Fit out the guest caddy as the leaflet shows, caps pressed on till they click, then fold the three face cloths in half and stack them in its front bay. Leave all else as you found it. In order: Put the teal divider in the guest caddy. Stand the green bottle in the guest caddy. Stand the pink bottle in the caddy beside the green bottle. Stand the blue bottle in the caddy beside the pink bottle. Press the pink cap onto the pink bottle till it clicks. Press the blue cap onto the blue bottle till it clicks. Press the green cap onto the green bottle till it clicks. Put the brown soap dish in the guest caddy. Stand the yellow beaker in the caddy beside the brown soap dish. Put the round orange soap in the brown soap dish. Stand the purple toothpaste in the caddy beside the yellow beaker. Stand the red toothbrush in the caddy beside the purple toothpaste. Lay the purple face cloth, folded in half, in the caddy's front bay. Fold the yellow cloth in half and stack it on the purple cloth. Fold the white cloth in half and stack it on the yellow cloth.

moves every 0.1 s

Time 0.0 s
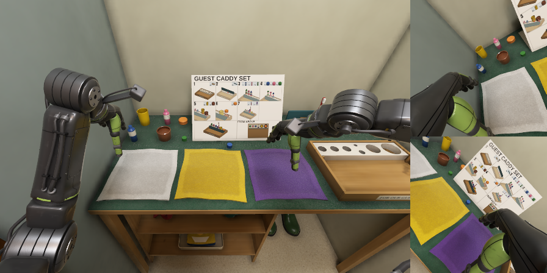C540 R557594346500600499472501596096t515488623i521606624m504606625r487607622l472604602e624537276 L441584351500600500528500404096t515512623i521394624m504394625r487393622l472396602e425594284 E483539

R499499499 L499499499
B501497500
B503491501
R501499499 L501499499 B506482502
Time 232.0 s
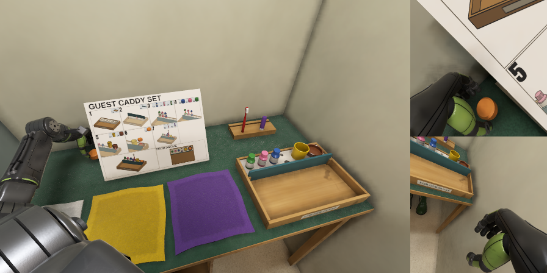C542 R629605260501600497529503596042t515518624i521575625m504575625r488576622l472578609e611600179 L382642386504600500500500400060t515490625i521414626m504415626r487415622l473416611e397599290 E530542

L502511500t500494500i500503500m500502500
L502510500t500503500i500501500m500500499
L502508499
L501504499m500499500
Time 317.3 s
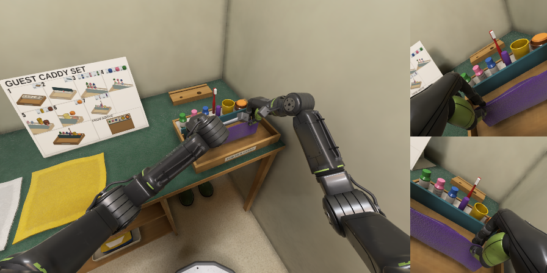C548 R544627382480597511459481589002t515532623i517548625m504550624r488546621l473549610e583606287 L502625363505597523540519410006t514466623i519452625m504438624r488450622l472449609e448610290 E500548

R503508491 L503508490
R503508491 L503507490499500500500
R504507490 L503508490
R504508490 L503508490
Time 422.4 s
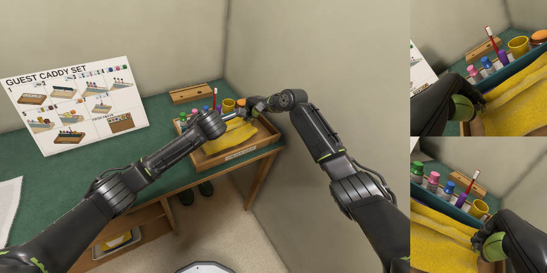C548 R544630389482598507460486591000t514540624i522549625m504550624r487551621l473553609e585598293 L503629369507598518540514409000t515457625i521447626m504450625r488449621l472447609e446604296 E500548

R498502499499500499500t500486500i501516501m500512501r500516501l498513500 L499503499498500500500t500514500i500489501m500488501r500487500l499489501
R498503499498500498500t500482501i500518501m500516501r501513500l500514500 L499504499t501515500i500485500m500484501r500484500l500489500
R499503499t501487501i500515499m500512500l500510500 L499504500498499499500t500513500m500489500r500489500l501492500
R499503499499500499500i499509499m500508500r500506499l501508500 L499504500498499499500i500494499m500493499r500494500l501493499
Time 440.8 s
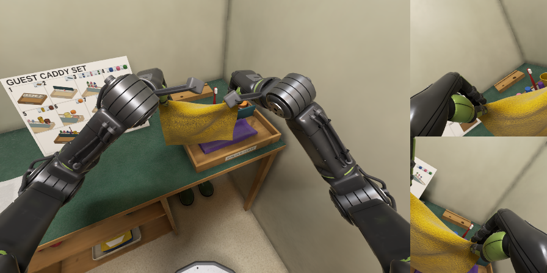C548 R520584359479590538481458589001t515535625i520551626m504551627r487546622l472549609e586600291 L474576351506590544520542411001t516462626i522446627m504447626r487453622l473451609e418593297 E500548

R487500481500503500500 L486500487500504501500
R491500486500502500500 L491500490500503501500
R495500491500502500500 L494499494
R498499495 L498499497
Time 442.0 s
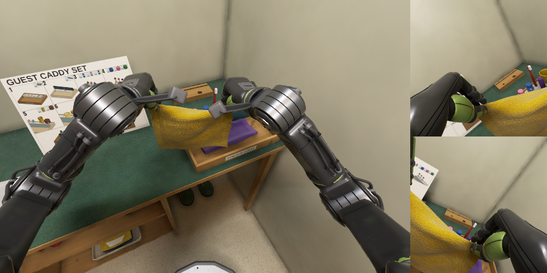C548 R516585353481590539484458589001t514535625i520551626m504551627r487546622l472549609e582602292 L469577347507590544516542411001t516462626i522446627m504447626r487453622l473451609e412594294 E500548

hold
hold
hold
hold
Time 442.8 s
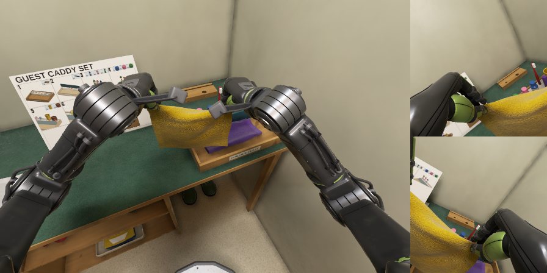C548 R515585353480590539484458589001t514535625i520551626m504551627r487546622l472549609e581602291 L469577347507590544516542411001t516462626i522446627m504447626r487453622l473451609e411594293 E500548

B484518558
B483520564
B484519562
B486517555
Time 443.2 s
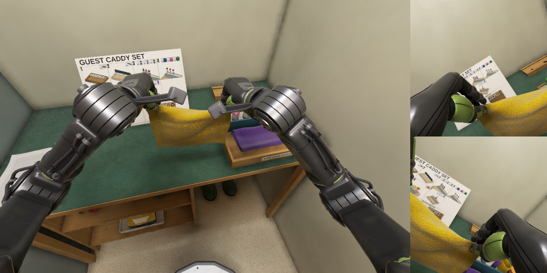C548 R516584353481590539484458589001t515535625i520551626m504551626r487546622l472549609e583602292 L469577347507589544516543411001t516462626i522446627m504447626r487453622l473451609e413594294 E500548

B489513541
B493507525
hold
hold
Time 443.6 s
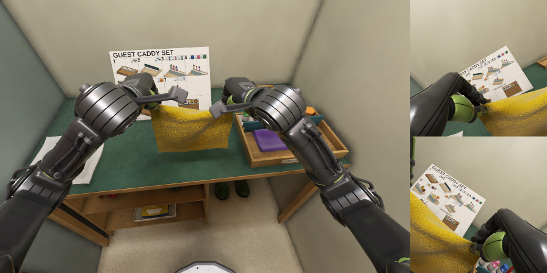C548 R516585354481590539484458589001t515535625i520551626m504551626r487546622l472549609e583602292 L470577348508589544516542411001t516462626i522446627m504447626r487453622l473451609e414594295 E500548

hold
hold
hold
hold
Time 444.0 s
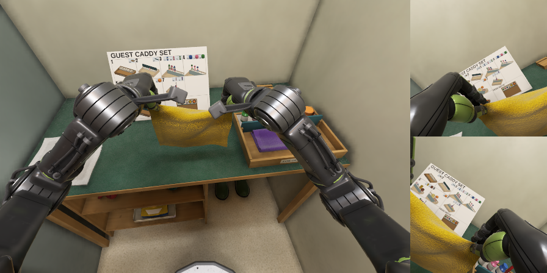C548 R516585353481590539484458589001t515535625i520551626m504551626r487546622l472549609e582602291 L469577347507590544516542411001t516462626i522446627m504447626r487453622l473451609e412594294 E500548

hold
hold
hold
hold
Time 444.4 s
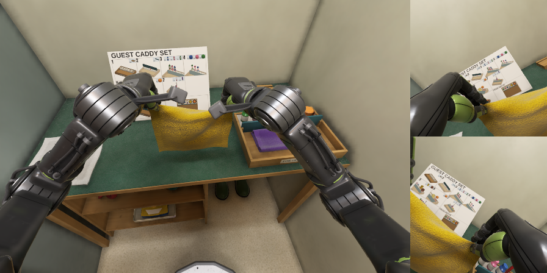C548 R516585353481590539484458589001t515535625i520551626m504551626r487546622l472549609e582602292 L469577347507590544516542411001t516462626i522446627m504447626r487453622l473451609e412594294 E500548

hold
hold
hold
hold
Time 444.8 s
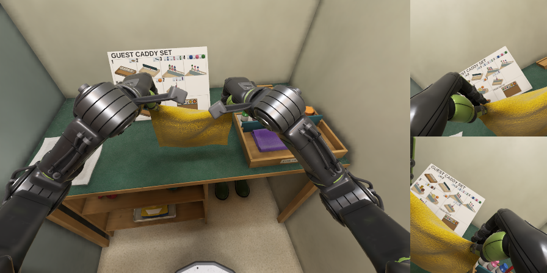C548 R516585353481590539484458589001t515535625i520551626m504551626r487546622l472549609e582602292 L469577347507590544516542411001t516462626i522446627m504447626r487453622l473451609e412594294 E500548

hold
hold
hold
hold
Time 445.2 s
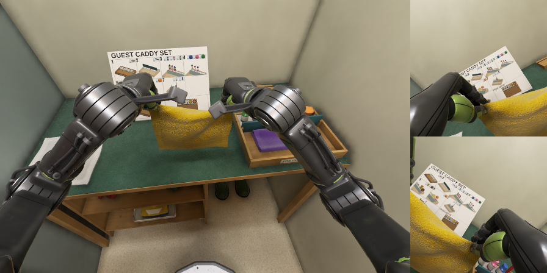C548 R516585353481590539484458589001t515535625i520551626m504551626r487546622l472549609e582602292 L469577347507590544516542411001t516462626i522446627m504447626r487453622l473451609e412594294 E500548

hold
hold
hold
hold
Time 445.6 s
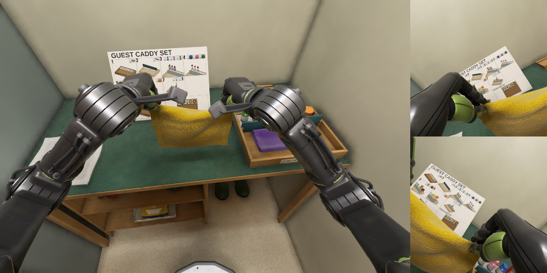C548 R516585353481590539484458589001t515535625i520551626m504551626r487546622l472549609e582602292 L469577347507590544516542411001t516462626i522446627m504447626r487453622l473451609e412594294 E500548

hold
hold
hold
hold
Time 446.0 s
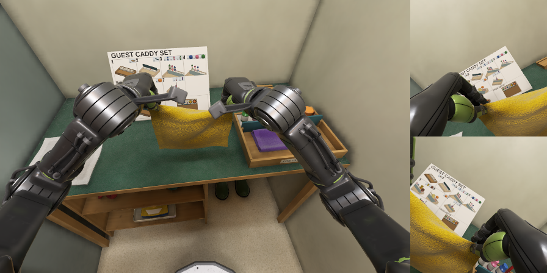C548 R516585353481590539484458589001t515535625i520551626m504551626r487546622l472549609e582602292 L469577347507590544516542411001t516462626i522446627m504447626r487453622l473451609e412594294 E500548

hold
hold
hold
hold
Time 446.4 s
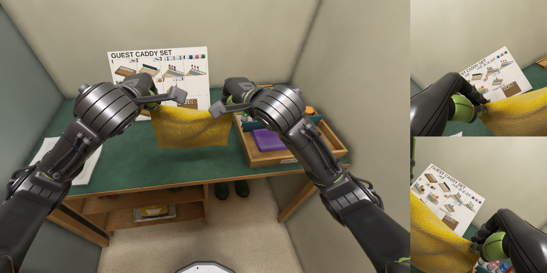C548 R516585353481590539484458589001t515535625i520551626m504551626r487546622l472549609e582602292 L469577347507590544516542411001t516462626i522446627m504447626r487453622l473451609e412594294 E500548

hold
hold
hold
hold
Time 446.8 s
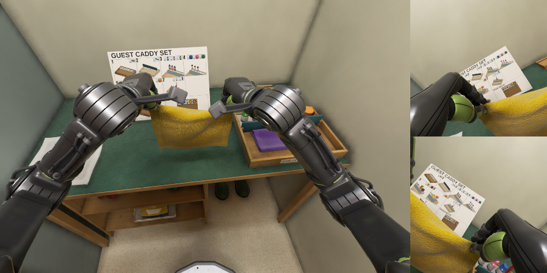C548 R516585353481590539484458589001t515535625i520551626m504551626r487546622l472549609e582602292 L469577347507590544516542411001t516462626i522446627m504447626r487453622l473451609e412594294 E500548

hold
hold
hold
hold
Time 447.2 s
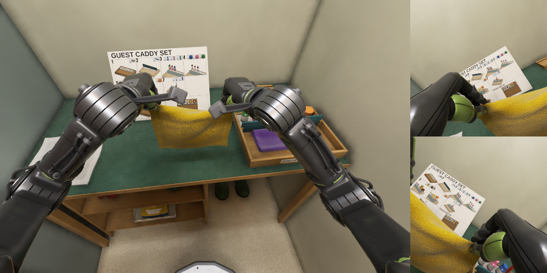C548 R516585353481590539484458589001t515535625i520551626m504551626r487546622l472549609e582602292 L469577347507590544516542411001t516462626i522446627m504447626r487453622l473451609e412594294 E500548

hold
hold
R500502498 L501502497
R500507497 L501506495
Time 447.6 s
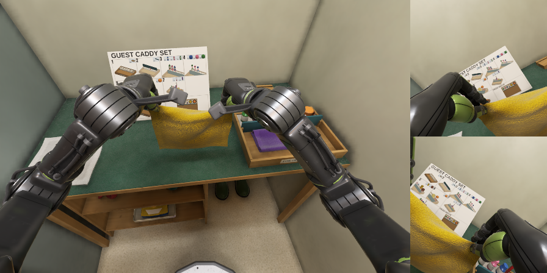C548 R516586353481590539484458589001t515535625i520551626m504551626r487546622l472549609e582602291 L469578347507590544516542411001t516462626i522446627m504447626r487453622l473451609e412594294 E500548

R501514496499499500500 L501512492499500500500
R501519495 L502517489
R501522494499499501500 L503520488499499500500
R501523494499499501500 L502520489498499501500
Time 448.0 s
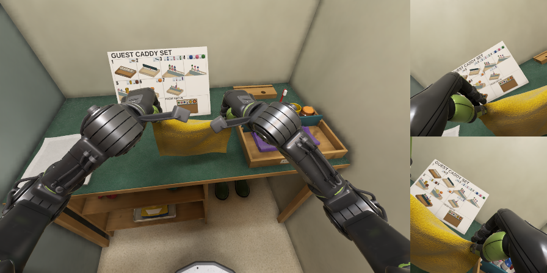C548 R516594351479590537483459590001t515535625i520551626m504551626r487546622l472549609e584606286 L470585343507590542517541410001t516462626i522446627m504447626r487453622l473451609e411598290 E500548

R501522495498499500500 L502520490
R501520497 L502518492498499500500
R500516501499500500500 L501514498
R500511505499501500500 L500510504499500500500
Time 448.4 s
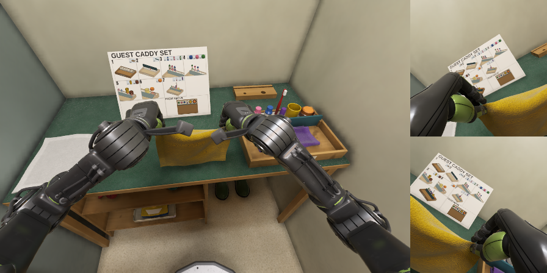C548 R516603351479591535483461591001t515535625i520551626m504551626r487546622l472549609e586610281 L471593341506591540517539409001t516462626i522446627m504447626r487453622l473451609e411602286 E500548

R499507508499501500500 L499507510499501500500
R499505510499501500500 L498506513498501500500
R499505511499501500500 L498505513
R499505511498500500500 L498505513499501499500e496497500
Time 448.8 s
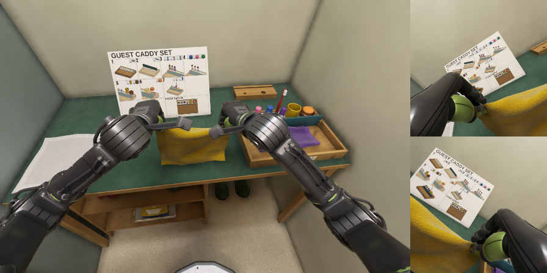C548 R516606356480592534484463592001t515535625i520551626m504551626r487546622l472549609e584610282 L470596347507592538516537408001t516462626i522446627m504447626r487453622l473451609e410602285 E500548

R499506511498500500500 L498507513499501499500
R499507511499501500500 L498509514498501500500
R499510513499501499500 L499513517498501500500
R499513516498501499500 L498516520498500499500
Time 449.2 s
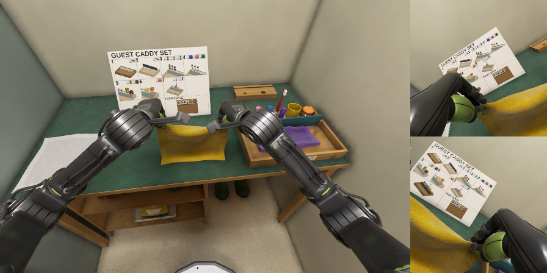C548 R515610361481593531485466593001t515535625i520551626m504551626r487546622l472549609e582610283 L469601354508593535515534407001t516462626i522446627m504447626r487453622l473451609e409602285 E500548

R498515518497501500500 L498518520498500499500
R498515517497500500500 L498518520498501499500
R499515517497500500500 L497518520497501500500
R499514517498501500500 L497518521497501500500
